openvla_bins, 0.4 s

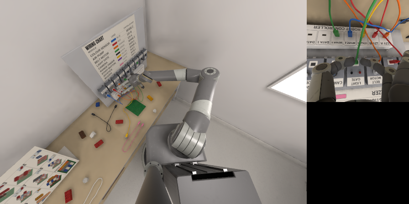R -238 -188 941, -72 -1 70, -47 74 -48, 13, tips 0 -20 158, 30 125 157, 0 16 160, -30 125 156. Base. Head -4 62. Camera 920, 0 -47 -88

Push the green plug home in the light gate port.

128 128 128 128 128 128 12 128 129 128 128 127 128 128 127 128 128 127 128 128 128 128 128 128
